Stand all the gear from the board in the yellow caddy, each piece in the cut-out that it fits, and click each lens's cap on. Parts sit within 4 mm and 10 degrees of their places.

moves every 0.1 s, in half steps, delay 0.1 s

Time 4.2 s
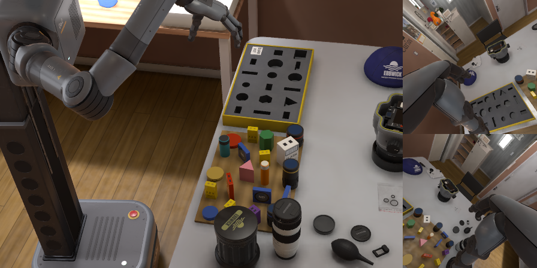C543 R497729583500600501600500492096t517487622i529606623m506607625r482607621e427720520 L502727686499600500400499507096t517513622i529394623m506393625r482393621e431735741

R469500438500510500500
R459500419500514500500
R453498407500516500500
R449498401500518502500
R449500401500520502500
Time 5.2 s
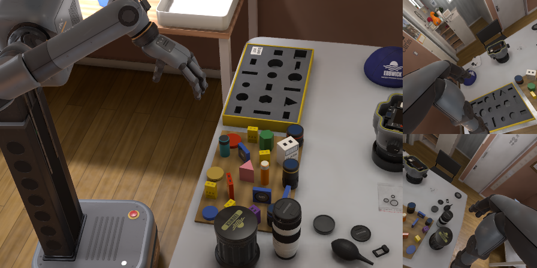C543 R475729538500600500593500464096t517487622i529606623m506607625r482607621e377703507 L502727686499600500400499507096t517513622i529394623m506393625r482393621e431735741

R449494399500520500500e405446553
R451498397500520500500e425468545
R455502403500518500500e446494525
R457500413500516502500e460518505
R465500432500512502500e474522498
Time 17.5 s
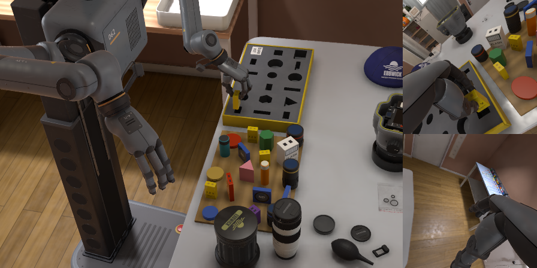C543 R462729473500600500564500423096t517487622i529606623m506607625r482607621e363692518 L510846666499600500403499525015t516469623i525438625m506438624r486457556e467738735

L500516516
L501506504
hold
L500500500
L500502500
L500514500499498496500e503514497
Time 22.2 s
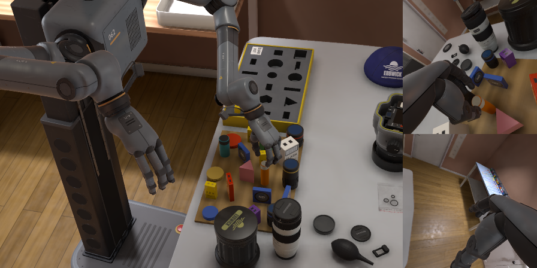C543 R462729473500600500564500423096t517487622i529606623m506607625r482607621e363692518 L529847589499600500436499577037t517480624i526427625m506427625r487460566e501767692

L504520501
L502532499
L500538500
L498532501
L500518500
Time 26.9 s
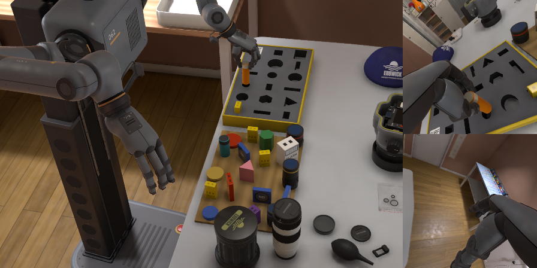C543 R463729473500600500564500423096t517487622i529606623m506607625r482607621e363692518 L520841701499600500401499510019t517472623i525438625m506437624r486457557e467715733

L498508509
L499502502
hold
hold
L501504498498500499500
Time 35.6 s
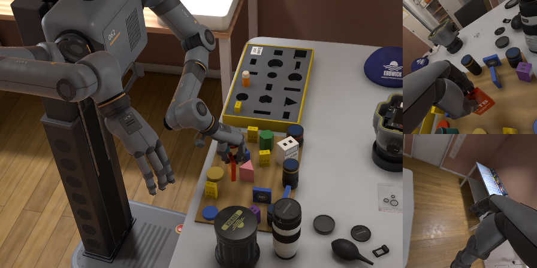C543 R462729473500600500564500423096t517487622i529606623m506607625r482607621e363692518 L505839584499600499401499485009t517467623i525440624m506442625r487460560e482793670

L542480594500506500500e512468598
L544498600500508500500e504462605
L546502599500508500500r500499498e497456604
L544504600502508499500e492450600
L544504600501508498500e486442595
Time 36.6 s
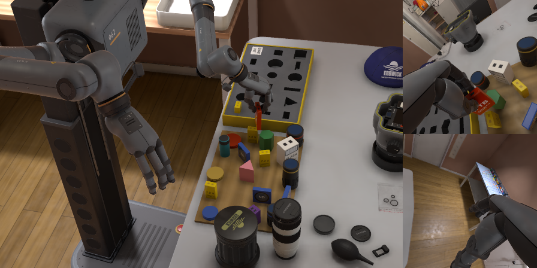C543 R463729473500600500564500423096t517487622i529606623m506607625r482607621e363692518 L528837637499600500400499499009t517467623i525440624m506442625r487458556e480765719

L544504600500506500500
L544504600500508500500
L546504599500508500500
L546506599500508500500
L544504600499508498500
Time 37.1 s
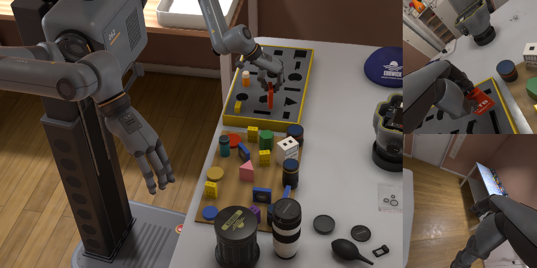C543 R463729473500600500564500423096t517487622i529606623m506607625r482607621e363692518 L540838664499600500400499506009t517467623i525440624m506442625r487458556e474745731

L544504600501508498500
L544504600502508499500
L546504599500508500500
L546504599500508500500
L544506600500508500500
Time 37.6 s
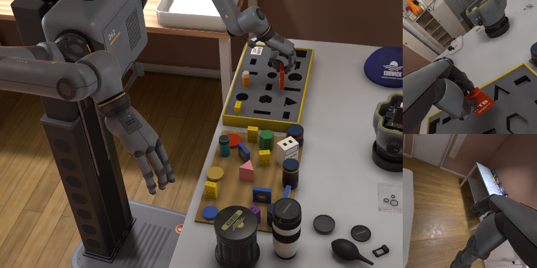C543 R463729473500600500564500423096t517487622i529606623m506607625r482607621e363692518 L553840691499600500401499514009t517467623i525440624m506442625r487458556e471735733

L546504599500508500500
L546504599500508500500
L545504598499506498500
L541506590499506498500
L536508577502506499500e529518484
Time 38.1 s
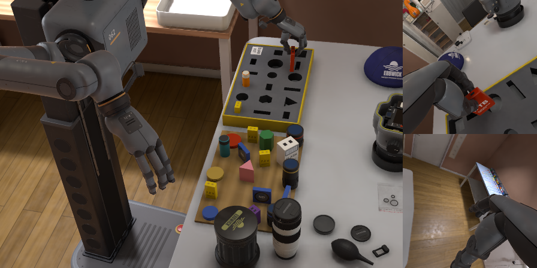C543 R463729473500600500564500423096t517487622i529606623m506607625r482607621e363692518 L564841718500600499402500521009t517467623i525440624m506442625r487458556e474734732

L525512555e525526487
L512520536i499508497m500508497r500499500
L506512515
hold
hold
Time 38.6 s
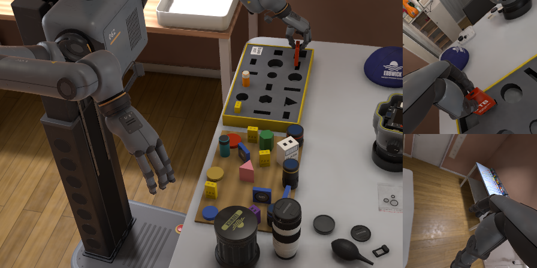C543 R463729473500600500564500423096t517487622i529606623m506607625r482607621e363692518 L569845729499600500403499523009t517467623i525441624m506442625r486457556e480739729

hold
L504512499501510498500
L504522501501516496500
L502522499499512496500
L502512501
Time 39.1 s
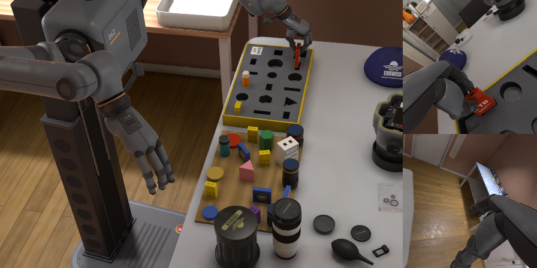C543 R463729473500600500564500423096t517487622i529606623m506607625r482607621e363692518 L570848729501600501405501530009t517467623i525441624m506442625r486457556e480743728

L500512500
L498518499
L500526500
L500528500
L500520500
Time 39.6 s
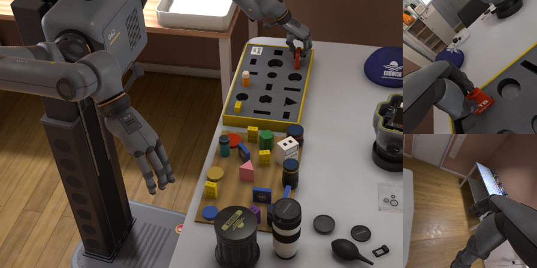C543 R462729473500600500564500423096t517487622i529606623m506607625r482607621e363692518 L570853729502600500405502531009t517467623i525441624m506442625r486457556e480748726

hold
hold
hold
hold
L500512500t501489497i500506498m500506497
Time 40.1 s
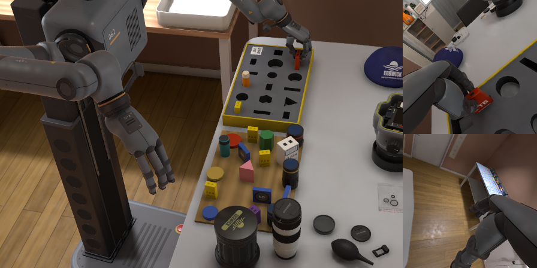C543 R462729473500600500564500423096t517487622i529606623m506607625r482607621e363692518 L570855729502600500405502531009t517467623i525441624m506442625r486457556e481751726

L502522499t500496499i500502499m500502499
L500518500t500501500i500499500m500499500
L500504500t500501500i500499500m500499500
Lt500502500i500498500m500498500
Lt500502500i500498500m500498500
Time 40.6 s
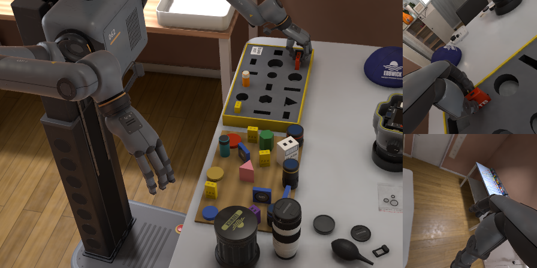C543 R463729473500600500564500423096t517487622i529606623m506607625r482607621e363692518 L570858728502600500405502531013t517469623i525439624m506441625r486457556e481754724

L500496500t500506500i501494500m500493500r500501502
L500490500i501493500m500491499r500501505
L500474500r500503506
L498458494r500502506
L493448475500506500500m500499500r500501505
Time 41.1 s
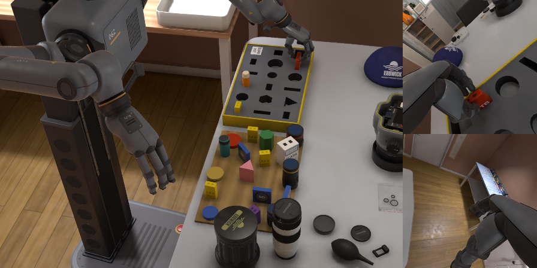C543 R463729473500600500564500423096t517487622i529606623m506607625r482607621e363692518 L570854729502600500405502531027t517475623i525432624m506431624r487460562e481751725

L483450446500512500500r500500504
L476468419501520502500
L473488400501526502500
L471500392501528502500
L470500390500530500500
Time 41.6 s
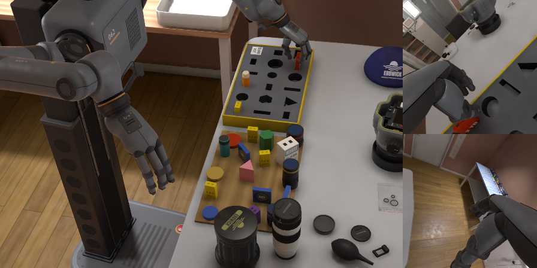C543 R462729473500600500564500423096t517487622i529606623m506607625r482607621e363692518 L565846709502600501411501546028t516475623i525431624m506431624r487460566e478740730

L469500392500530500500
L469500392499530502500
L469500392499530502500
L471500392500530500500
L469500392500528500500
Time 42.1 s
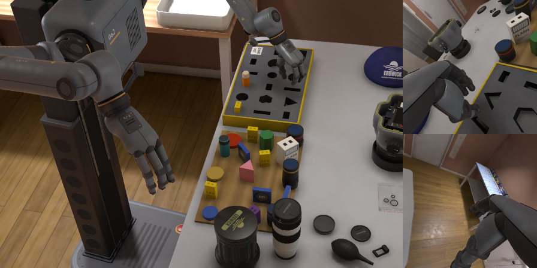C543 R462729473500600500564500423096t517487622i529606623m506607625r482607621e363692518 L556846680501600501427500569028t516475623i525431624m506431624r487460566e482738728

L469500392499528502500
L469500392499530502500
L471500392501530502500
L471500392501530502500
L470498390500530500500
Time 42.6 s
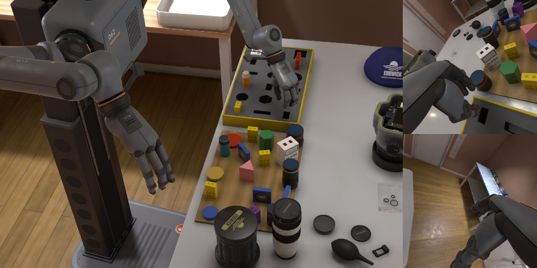C543 R462729473500600500564500423096t517487622i529606623m506607625r482607621e363692518 L548846651500600501449500586028t516475623i525431624m506431624r487460566e492737720

L469500392500528500500
L469500392500528500500
L469498392499530502500
L471500392499530502500
L471502392500530500500
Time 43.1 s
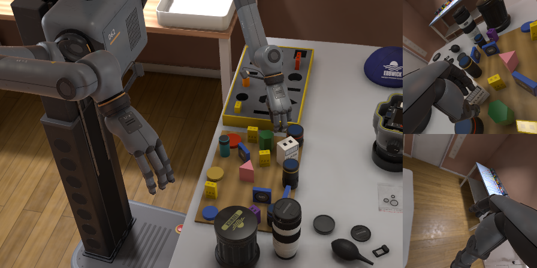C543 R462729473500600500564500423096t517487622i529606623m506607625r482607621e363692518 L540846622500600500474500597028t516476623i525431624m506431624r487460566e506737704

L468506391500530500500
L469510392500528500500
L469514392500528500500
L469516394499528502500
L469516394499528502500
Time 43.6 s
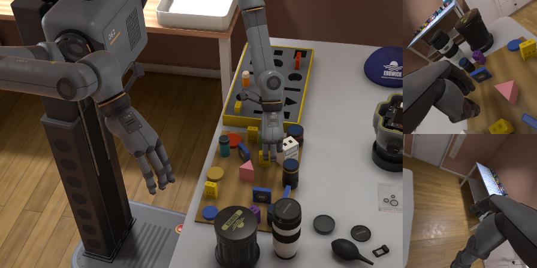C543 R463729473500600500564500423096t517487622i529606623m506607625r482607621e363692518 L532849593499600501501499600028t516475623i525431624m506431624r487460566e515740680

L472518404500526500500
L475518416500524500500
L484520440498514501500
L490522463498506499500
L496516485
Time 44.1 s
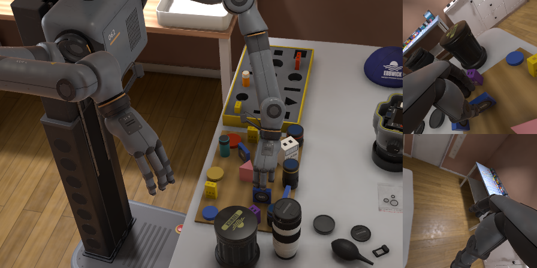C543 R462729472500600500564500423096t517487622i529606623m506607625r482607621e363692518 L526854571498600500521500598028t516475623i525431624m506431624r487460566e515746657

L499506496500500500500
L501500502
hold
L501502502
L502510501
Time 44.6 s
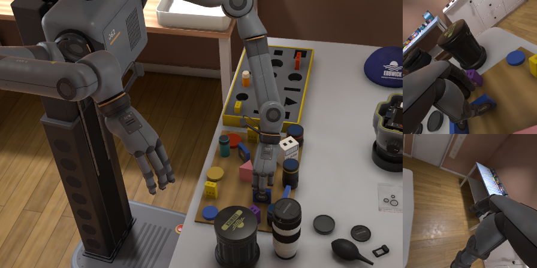C543 R463729473500600500564500423096t517487622i529606623m506607625r482607621e363692518 L525856570499600500521500598028t516475623i525431624m506431624r487460566e514749655

L504518501499498498500
L502526501
L500530500
L500524500
L500516500
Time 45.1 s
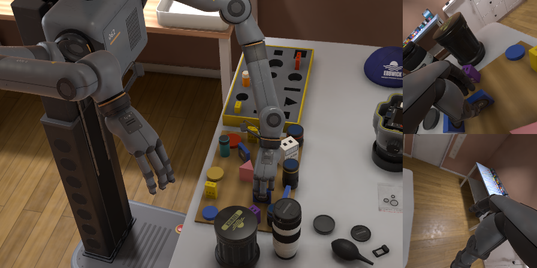C543 R463729473500600500564500423096t517487622i529606623m506607625r482607621e363692518 L526862570499600500520500598028t516475623i525431624m506431624r487460566e512754654

hold
hold
hold
Lt500495500i500504500m500504500
hold
Lm500505500
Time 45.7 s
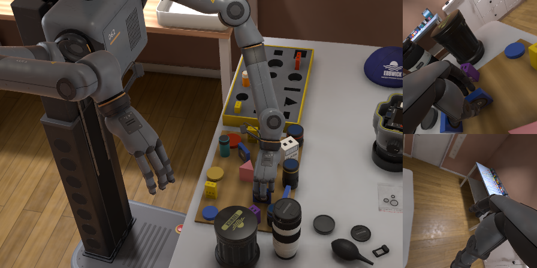C543 R463729473500600500564500423096t517487622i529606623m506607625r482607621e363692518 L526863570499600500520500598024t517473623i525433624m506433624r487460566e511755653

Lt500496500i500504500m500505500
Lt500496500i500504500m500505500
Lm500505500
Lt500496500i500504500m500505500
Lt500501500i500504500m500499500
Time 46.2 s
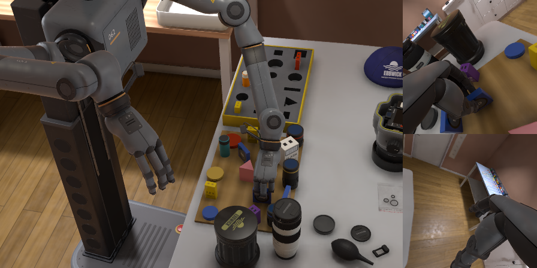C543 R463729473500600500564500423096t517487622i529606623m506607625r482607621e363692518 L526863570499600500520500598013t517468624i525439624m506440625r487460566e511755653

Li500502500m500499500
Lt501494498m500503498
Lt502486496i500503498m500507497r500500497
Lt502482495i500505498m500509497
L500490500t501485495i500506497r500500497
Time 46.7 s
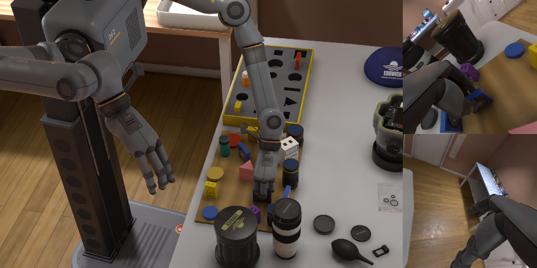C543 R463729473500600500564500423096t517487622i529606623m506607625r482607621e363692518 L526863570499600500520500598010t517467623i525440624m506441624r487460565e511755654

L500470500i499507498r500500497
L501448510r500500497
L501428525r500500497
L504418545
L503418564501502502500r500499497
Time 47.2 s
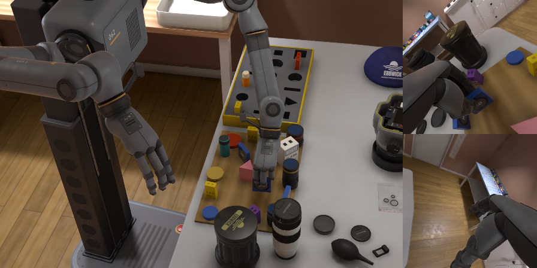C543 R463729473500600500564500423096t517487622i529606623m506607625r482607621e363692518 L526851573500600500520500598010t517466623i525440624m506441625r487460560e515746658

L504436584
L506464598e498464585
L507488608r500499498e488482592
L508500612e481490590
L508504612500502500500e479496582
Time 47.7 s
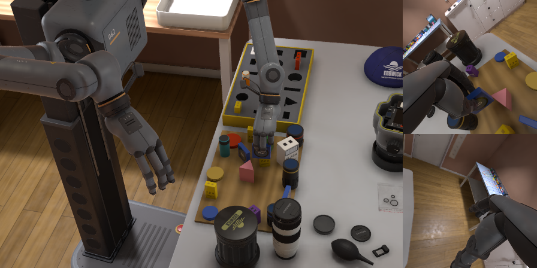C543 R463729473500600500564500423096t517487622i529606623m506607625r482607621e363692518 L527839598499600500521500598010t517466623i525440624m506441625r487458557e516732679

L507504610e472494580
L505504611502502501500e467490575
L505504611e468492567
L507504610501502502500
L507504610500502500500
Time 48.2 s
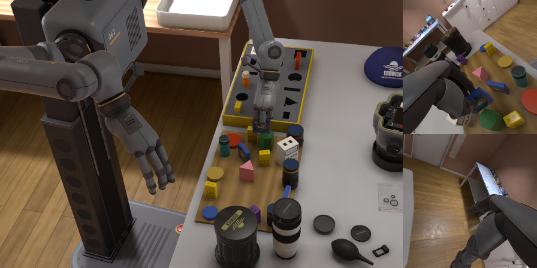C543 R463729473500600500564500423096t517487622i529606623m506607625r482607621e363692518 L529840628499600500522500597010t517466623i525440624m506441625r487458556e508730701

L507512608
L506522606
L506528600501502502500
L506530590
L504530569
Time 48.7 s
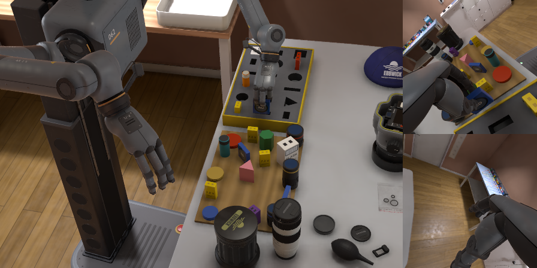C543 R462729473500600500564500423096t517487622i529606623m506607625r482607621e363692518 L531845656499600500524500597010t517466623i525440624m506441625r487458556e498730714

L504530545
L502522522
L500510506
L500502500
hold
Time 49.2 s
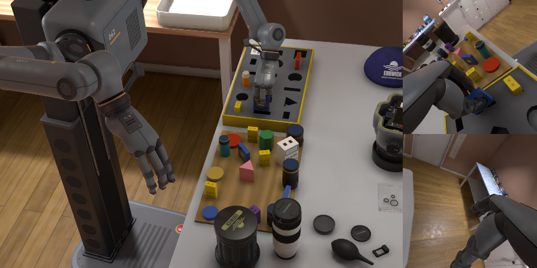C543 R463729473500600500564500423096t517487622i529606623m506607625r482607621e363692518 L531851664498600500524500597010t517466623i525440624m506441625r487458556e496734716

hold
L500506500496506499500
L502516501491512498500t501487496m500508496r500499500
L502520501493508498500
L501522502
L500528500
